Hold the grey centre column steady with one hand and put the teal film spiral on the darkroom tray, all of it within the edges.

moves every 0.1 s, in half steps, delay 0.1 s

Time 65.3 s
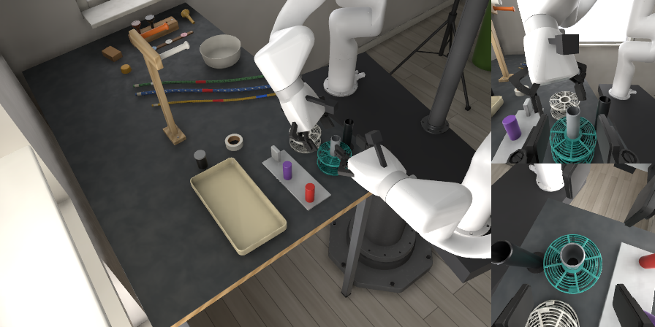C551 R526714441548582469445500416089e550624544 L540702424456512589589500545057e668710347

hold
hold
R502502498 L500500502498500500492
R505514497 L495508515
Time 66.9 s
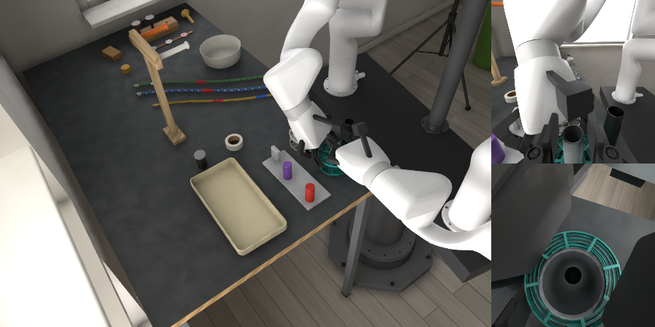C551 R531727438548582468444500417089e550625536 L535706435456512589590500545030e653704337

R500500500500500500460
R500500500500500500490
R500502500500500500490
R500502500500500500490
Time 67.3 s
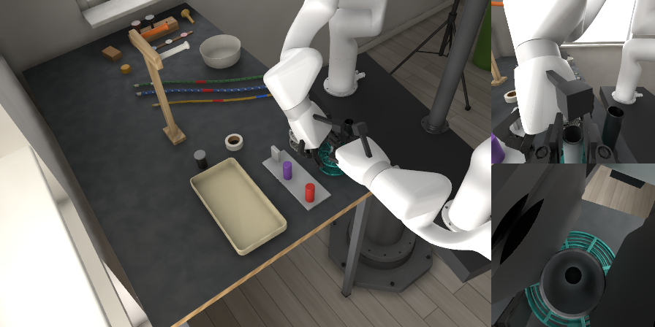C551 R531727438548582468444500417087e550625537 L535706435456512589590500545024e653704337

hold
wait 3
R500488500
R500474500
R500458498
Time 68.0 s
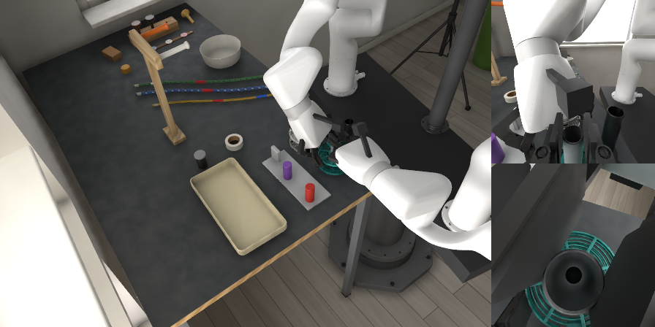C551 R531725438548582468444500417087e550625538 L535706435456512589590500545024e653704337

R500454500
R500458500
R500472500
R500490500
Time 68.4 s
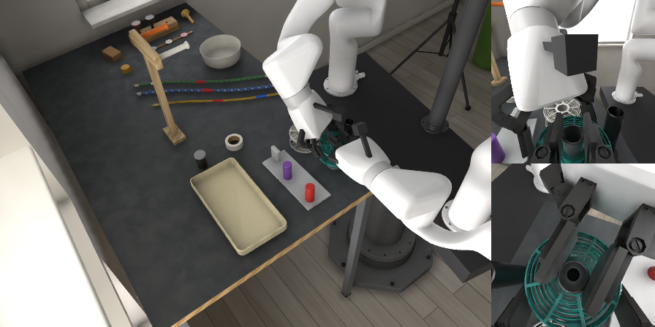C551 R531717439548582468444500417087e550624542 L535706435456512589590500545024e653704337

L500500500500500500517
R500500500
hold
hold
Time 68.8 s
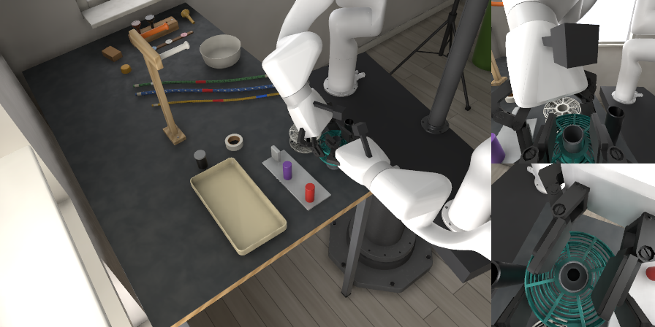C551 R531716438548582468444500417087e550624543 L535706435456512589590500545041e653704337

L502500498
L510498480
L521494455
L532494431e592538563
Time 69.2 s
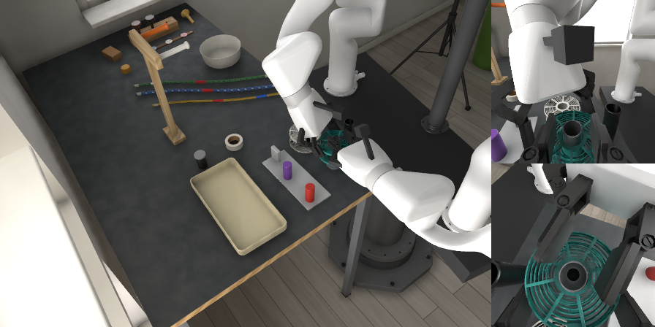C551 R531716438548582468444500417087e550624543 L537705430455512589589500545041e661707341

R500498500 L539502424498500498500e592536573
R500490500 L531532437493500495500
R500480500 L520564459485502493500
R498474498 L510584482483504493500
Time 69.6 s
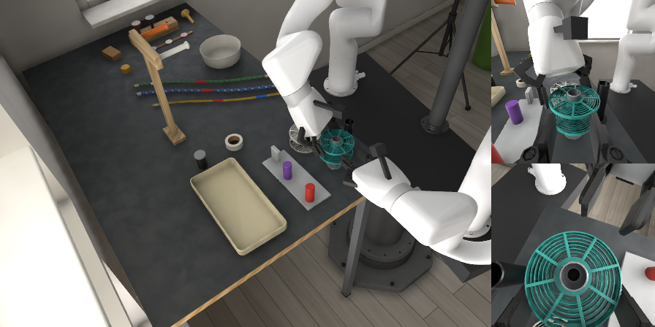C551 R530714439548582468444500417087e550624544 L544712417456518588589500545041e675709353

R500474500 L501588494483502491500
R500484500 L490558520489500494500
L479526545
L472508562
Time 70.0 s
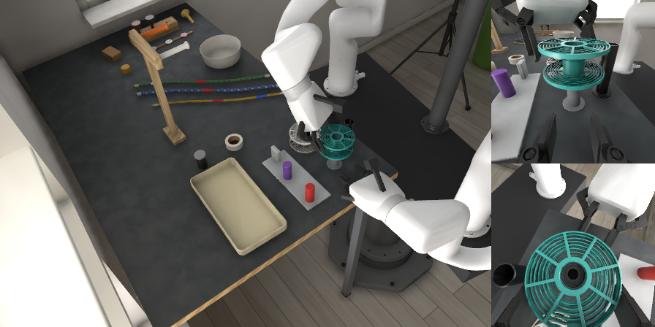C551 R531710438548582468444500417087e550624545 L542725421457526586590500544041e669702346

L469502565e412482442
L475498554e421484454
L482498539500498500495
L488500520
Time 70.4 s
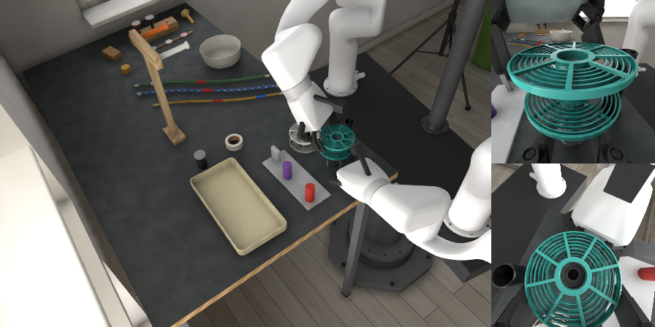C551 R531710438548582468444500417087e550624545 L536725432457527586590500544040e653698336

L495500513
hold
L500498502
hold
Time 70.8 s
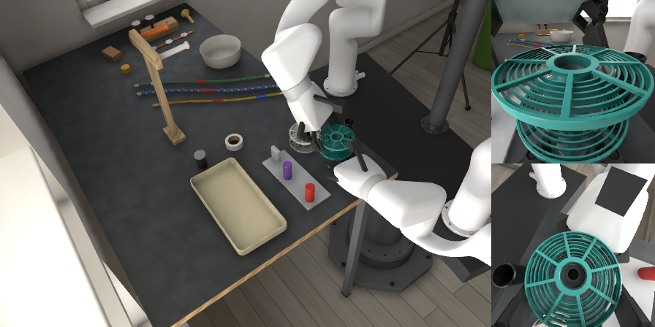C551 R531710438548582468444500417087e550624545 L535725434457527586589500545036e650697335

L500500500500500500464
hold
hold
hold
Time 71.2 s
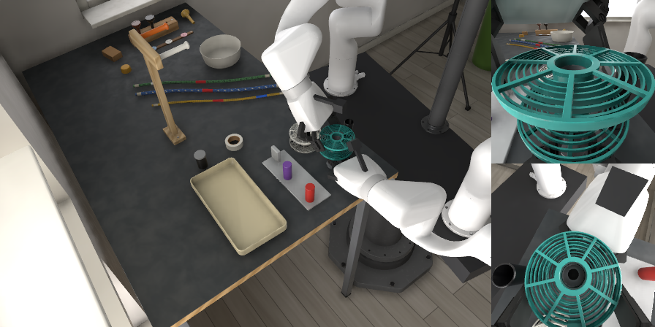C551 R531710438548582468444500417087e550624545 L535725434457527586589500545024e650697335

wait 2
R500488500
R500472500
R498458500
R500452500
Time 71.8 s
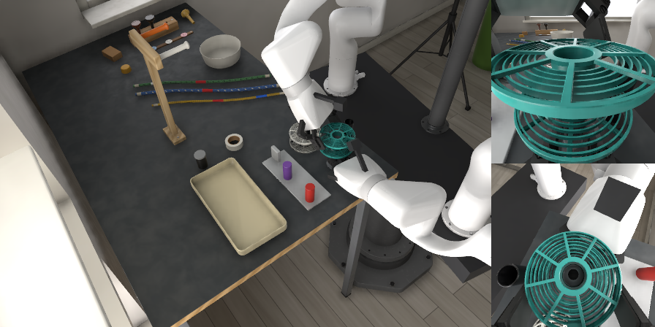C551 R531707438548582468444500417087e551623547 L535725434457527586589500545024e650697335

R500454500
R496460501500500500500
R473468505500508500500
R448478506500518500500
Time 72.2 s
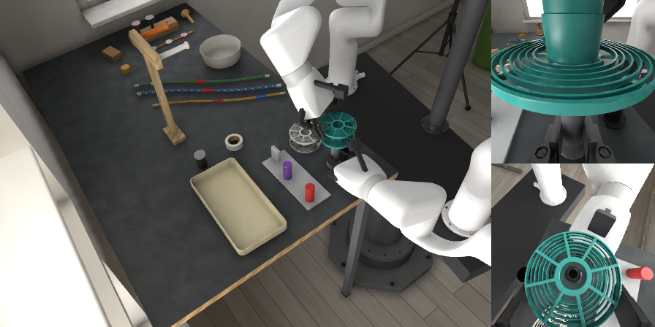C551 R530697439547582468444500417087e551623550 L535725434457527586589500545024e650697335

R427490486500526500500
R422496460500528500500
R417504445500530500500
R415504443498532500500 L500500500
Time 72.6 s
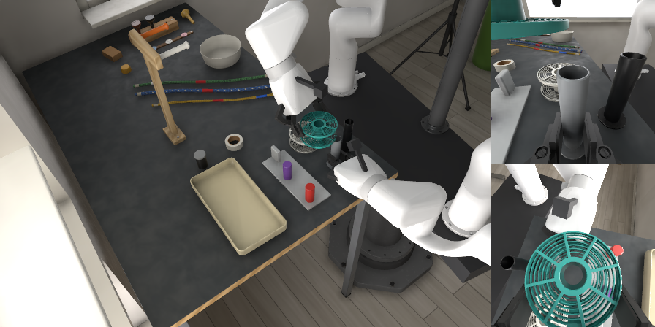C551 R514695434540582460429501430087e549624543 L535725434457527586589500545024e650697335

R418504441500530500500
R420504439500530500500e491520433
R418504441498530502500e491524433
R418506441498530502500
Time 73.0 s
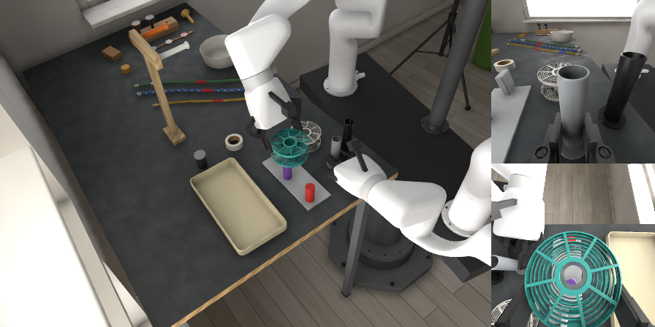C551 R496696421531582452415501448087e546629528 L535725434457527586589500545024e650697335

R418508439500532502500
R422514442500532500500
R428534449498532502500
R435556457498532502500
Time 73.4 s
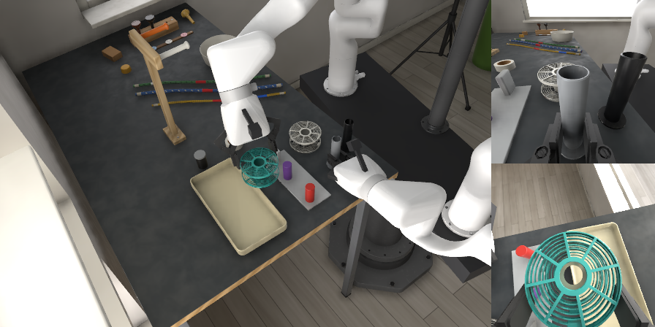C551 R478698408518582446405501469087e541637515 L535725434457527586589500545024e650697335

R451572468498532502500
R462574476498528502500
R478564488498518502500e503522472
R491550494500510500500
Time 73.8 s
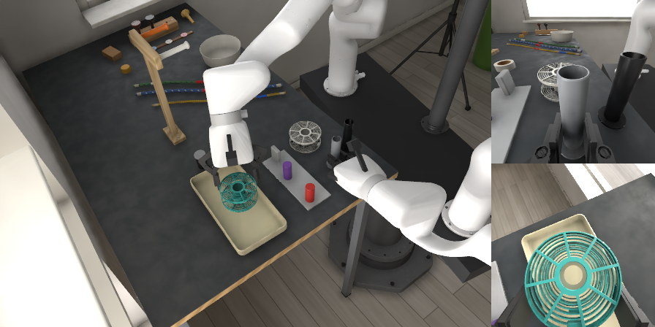C551 R468713402506582443400500490087e539643507 L535725434457527586589500545024e650697335

R498522498
hold
hold
R502500500
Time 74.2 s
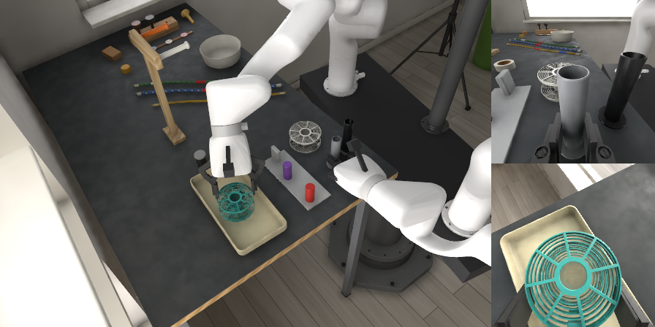C551 R467718401504582443400500493087e539644506 L535725434457527586589500545024e650697335

R502504500
R500514500
R500528500
R500534502
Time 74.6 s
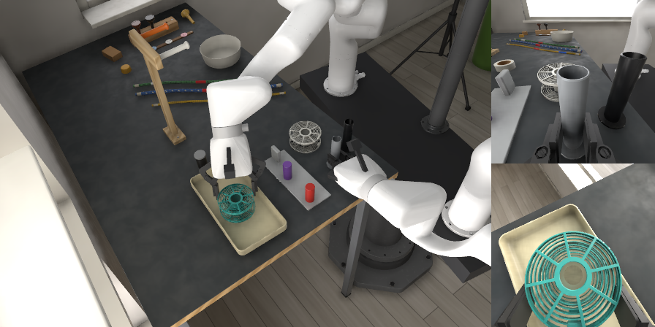C551 R467721401504582443400500493087e539645505 L535725434457527586589500545024e650697335

R500530500
R500524500
R502518500
R500508500
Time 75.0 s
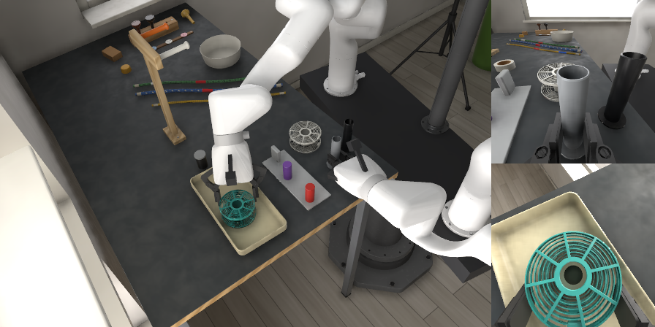C551 R467727401504582443400500493087e538646504 L535725434457527586589500545024e650697335

hold
hold
R500502500500500502510 L500500500500500500520
hold
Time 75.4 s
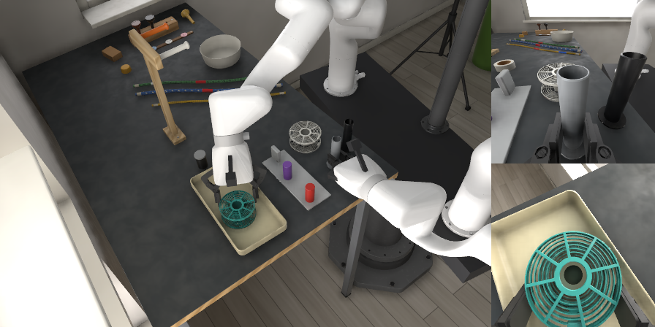C551 R467727401504582443400500493088e538646504 L535725434457527586589500545026e650697335

hold
hold
L501498496
R500502502 L510494482
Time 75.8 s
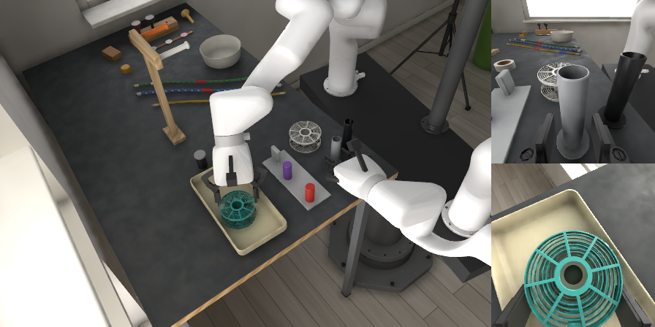C551 R467727401504582443400500493089e538646504 L535725434457527586589500545044e651698335

R500502508 L519486463500500500503
R499494514 L527470448
R498482520 L530450441500502500508
R497472524 L527430446
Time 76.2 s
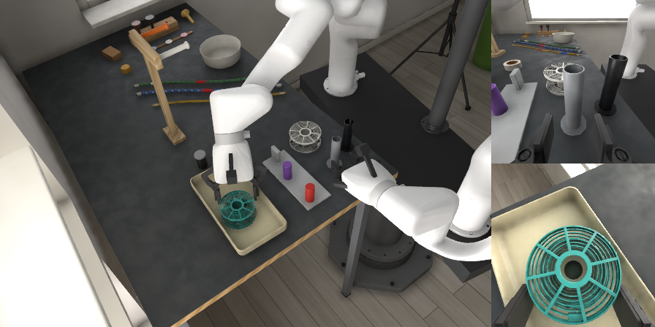C551 R467726404504582442400499493089e539644506 L541718423457527586589500545052e668702345

R499462528 L523420454500502500503
R496442532 L519430465
R497428536 L513448474e509524514
R497424538 L505472487
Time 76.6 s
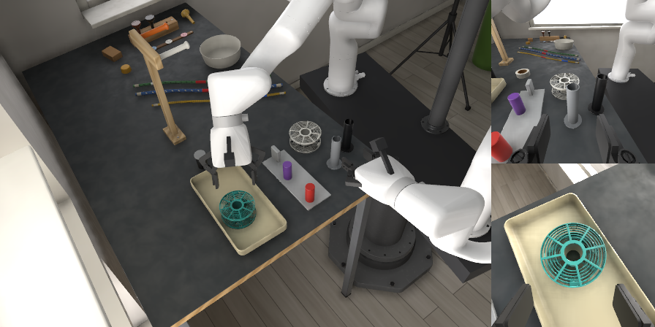C551 R466714411503582442400499493089e541638513 L545704415457527586589500545055e675707352

R497428536
R499444528 L500498502
R498460520
R502482509
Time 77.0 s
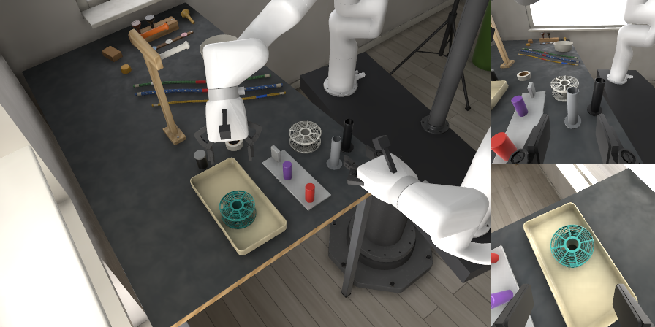C551 R466701417504582443400499493089e542633521 L545703415457527586590500544055e674707351

R500494502
hold
hold
hold
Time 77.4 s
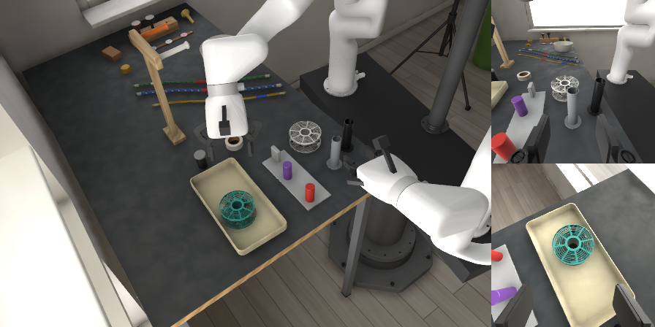C551 R466700418504582443400500493089e542633521 L545703415457527586590500544055e674707351

R500500500
hold
hold
hold
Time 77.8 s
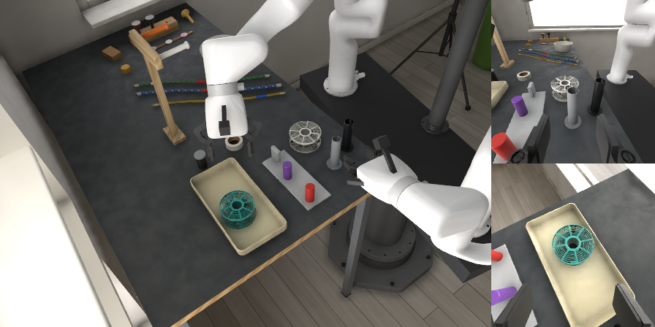C551 R466700418504582443400500493089e542633521 L545703415457527586590500544055e674707351

hold
hold
hold
hold
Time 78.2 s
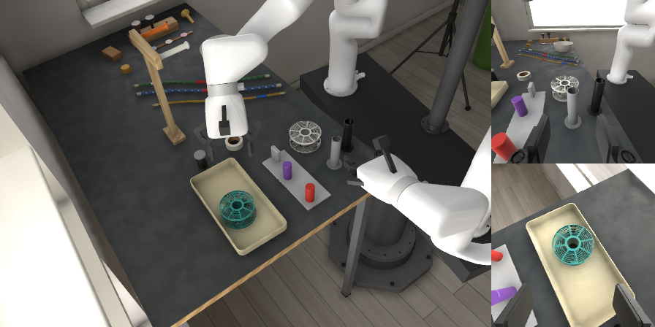C551 R466700418504582443400500493089e542633521 L545703415457527586590500544055e674707351

done
